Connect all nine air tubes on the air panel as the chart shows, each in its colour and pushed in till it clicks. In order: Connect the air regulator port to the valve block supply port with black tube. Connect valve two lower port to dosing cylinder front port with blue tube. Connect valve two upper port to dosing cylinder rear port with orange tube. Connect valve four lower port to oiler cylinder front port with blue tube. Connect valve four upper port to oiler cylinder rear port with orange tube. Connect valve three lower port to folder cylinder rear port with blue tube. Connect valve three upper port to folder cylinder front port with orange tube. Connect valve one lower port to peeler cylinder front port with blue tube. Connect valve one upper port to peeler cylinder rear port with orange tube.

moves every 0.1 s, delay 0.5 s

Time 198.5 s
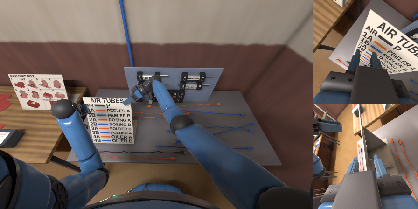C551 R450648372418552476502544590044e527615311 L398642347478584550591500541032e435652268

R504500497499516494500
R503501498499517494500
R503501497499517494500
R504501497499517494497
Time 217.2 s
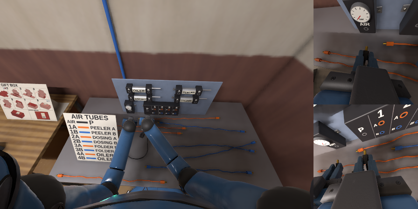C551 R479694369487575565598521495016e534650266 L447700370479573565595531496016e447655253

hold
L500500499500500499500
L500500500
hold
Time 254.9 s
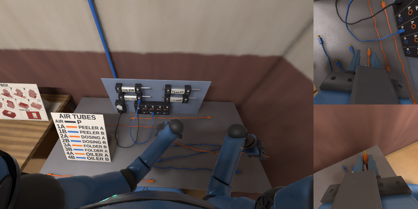C551 R632661294575561475468500405016e555656243 L499684337461588529550494587031e467651265

L502511500500499499500
hold
hold
L496504506502503504500
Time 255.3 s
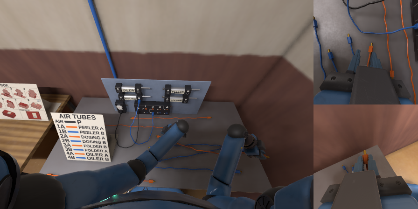C551 R632661294575561475468500405016e555656243 L507700338455588516534501594031e476646273

L493510512504506508503
L492513514504507510500
L492514514504507510500
L495513511504506508500
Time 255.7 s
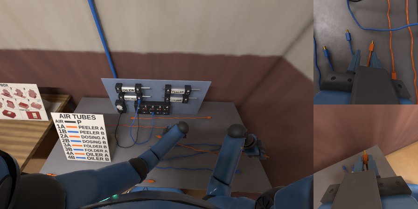C551 R633661294575561474468500405016e555656243 L508706338455588514531500595031e477645275

L497512507502504505500
L498512503501502502500
L498512501
L499512501
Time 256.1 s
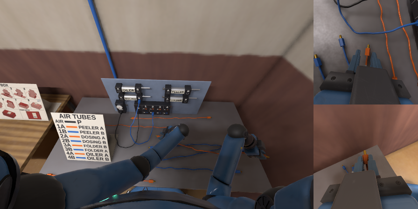C551 R633661294575561475468500405016e555656243 L505710343446581523539500592031e480643277

L499511501
L499506500
hold
hold
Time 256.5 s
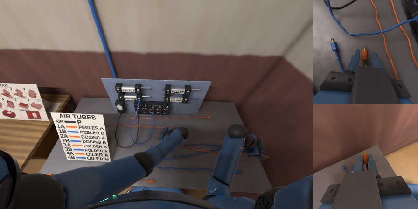C551 R633661294575561475468500405016e555656243 L504716346442577528543500590034e484640280

L500500500500500500466
hold
hold
hold
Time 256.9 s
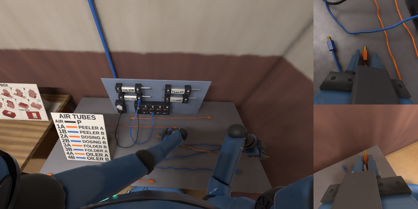C551 R632661294575561474468500405016e555656243 L503720346442577528543500590034e485638281

hold
hold
hold
hold
hold
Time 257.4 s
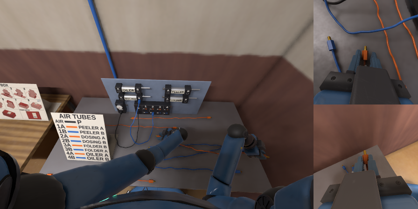C551 R633661294575561475468500405016e555656243 L503720346442577528543500590030e486638282

hold
L501500499
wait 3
R500499500 L500489500
R498498501500499500500 L499476500500501500500
R492497503500496500500 L496464501500504500500
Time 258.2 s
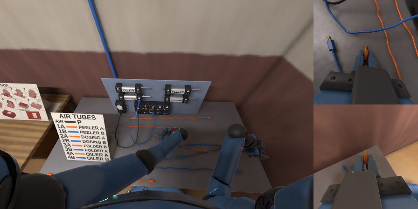C551 R633661294575561474468500405016e555656243 L504720346442577528543500590016e486638282

R486496506499492501500 L492456502500507500500
R478497510499488502500 L488452503500511500500
R470498513499484502500 L485452504500515501500
R465499515499482502500 L483455506501516501500
R463500517499482502500 L482459506501516501500
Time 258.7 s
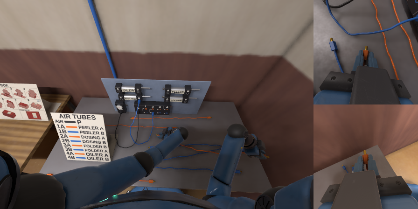C551 R632661294575561475468500405016e555656243 L504715346443577528544500590016e482641279

R460501518499483502500 L481465506500515501500
R457502519499482502500 L479472507500513501500
R454503520498482503500 L478478507500512501500
R451503521498482503500 L478481507500512501500
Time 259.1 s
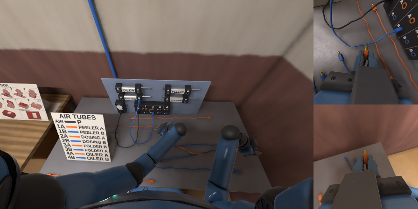C551 R623660299577562488486498401016e553656237 L499695348449578537559499581016e472648270

R450503521499482503500 L478484507501511500500
R449503521499482503500 L477486507501511500500
R448504521498482502500 L477489507500511500500
R448504521498483502500 L478490507500510500500
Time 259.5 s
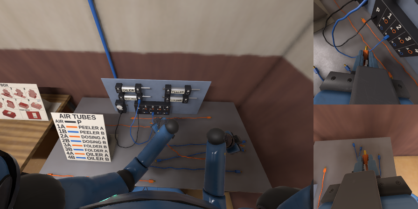C551 R605660307577564508513497401016e552655230 L491679350459577548576499565016e463652264

R448504521499483503500 L478491507500509500500
R448504521499483503500 L477493506500509500500
R448505521498483502500 L477494506500509501500
R447504521498483503500 L478494506501509501500
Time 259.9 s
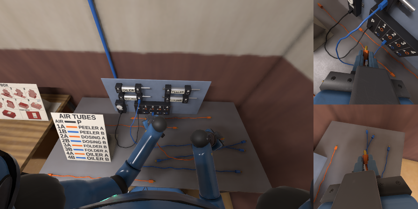C551 R583661316569567527540495408016e556655229 L481672353468577555586499551016e456654259

R447504521499483503500 L478495507500508500500
R447505521499483502500 L477495507500508500500
R448506521499483502500 L477494507500509500500
R448507522499483503500 L478495506500509500500
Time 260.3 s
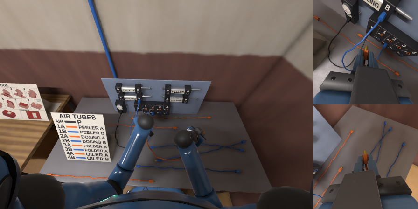C551 R560663325559569542562495422016e556656234 L471668356477577559593499537016e451655256

R448507523499483503500 L478495506500508500500
R448508523498484503500 L478495507500508500500
R450510524498484502500 L478496508500508500500
R452513526499483502500 L478497508500508500500
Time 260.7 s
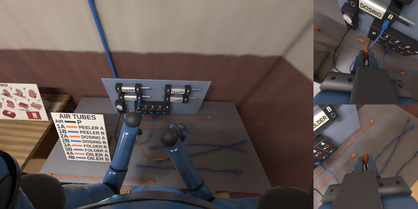C551 R537665334545572554580495440016e552656243 L461666360485577562597500524016e449655254

R455518528499484503500 L478497509500507500500
R460522530499486503500 L480498509500506500500
R472529532499488502500 L483501510500505500500
R483535534500491502500 L487504511500503500500
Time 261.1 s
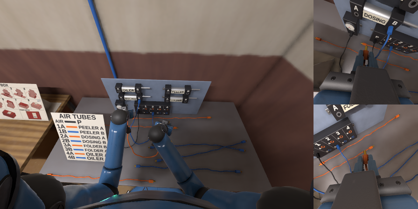C551 R514668344528574561593496462016e545655251 L451664363493577564599500511016e447655255

R491533534500494502500 L491507515
R496527532500496501500 L495509519500501501500
R499518528 L498509520
R501511522500499500500 L500508517
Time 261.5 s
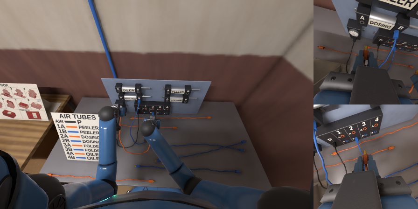C551 R494676356511576564599498484016e537652259 L441663366501577564600499499016e445655258

R501505512 L501504510
hold
hold
hold
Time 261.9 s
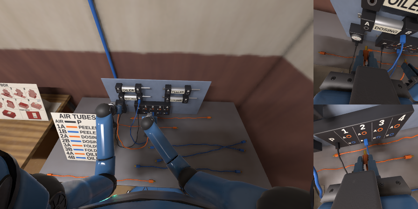C551 R489689368504577564600500494016e533649268 L437665372503577564600500496016e444654264

hold
hold
R503500507500499500500 L497500508500500499500
R505500514500498500500 L496499515
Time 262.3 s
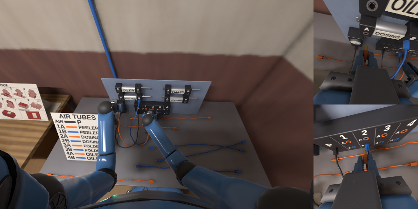C551 R489694376503577564600500496016e532647272 L437668378503577564600500496016e443653267

R505499516500498500500 L496498517499501500500
R505499516501498500500 L496499517
R504499513 L497499514
R502499509 L499499510
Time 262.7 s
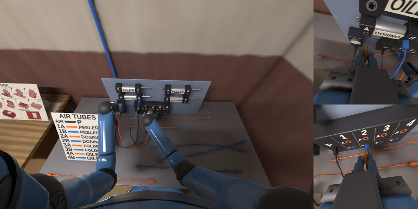C551 R489694376503577564600500496016e532647272 L437668378503577564600500496016e443653267

R500499508 L501499508
R500499508 L501499508
R500500506
hold
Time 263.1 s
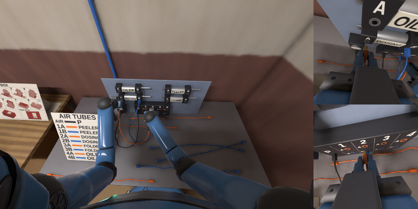C551 R491694383501576565600500499016e532645276 L435668385504577563600500495016e442651274

hold
hold
L500499502
L501499498
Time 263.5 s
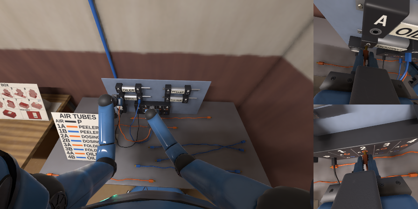C551 R492694387501576565600500499016e531644281 L435668389503578562600500495016e442650279

hold
L501500501
R500500502500500500500 L501499505
L501499507
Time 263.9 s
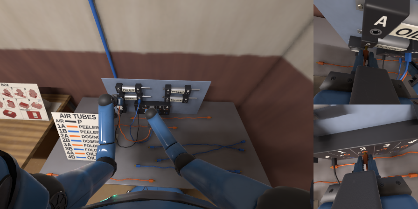C551 R492693387501576565600500499016e531643281 L435668389504578562600499495016e442649279

L500499506
R500500501 L500499504
hold
L500499502
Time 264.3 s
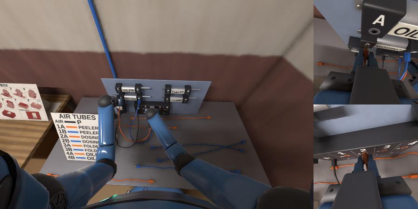C551 R491693387501576565600500499016e531643280 L435668388504577563600500495016e442650276

L500499502
R500500504 L500499505
R500501507501500500500 L500500508501500500500
R500502511502500500500 L500501510503500500500
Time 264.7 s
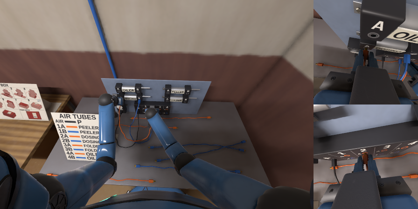C551 R492693387501576565600500499016e531643280 L435667390504578563600499495016e442649278

R500502513503500500500 L500501512
R500503514 L500502514503500500500
R500503514502500501500 L500502515503500500500
L500502512
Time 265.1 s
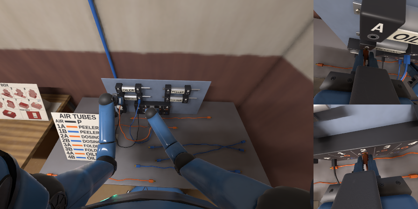C551 R492693388501576565600500499016e531643281 L435668391504578562600499495016e442649279

R500503513502499500500
hold
hold
R500501507500500501500 L500500507501500500500
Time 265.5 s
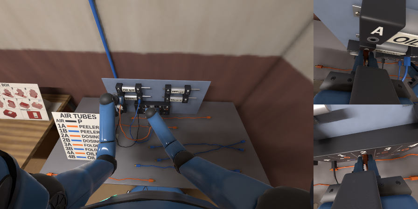C551 R492694391501575566600500499016e530642284 L435668393504577564600499495016e442649282

R500500503499500501500 L500499503499500500500
R500500500499500500500 L500499500
R500500499 L500499499500499500500
hold
hold
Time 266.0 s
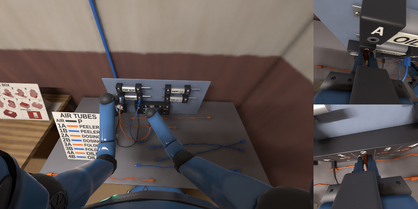C551 R492694391501575566600500499016e530642285 L435668394504577564600500494016e442649282

hold
hold
R500500498 L500498499
R500500497 L500498498
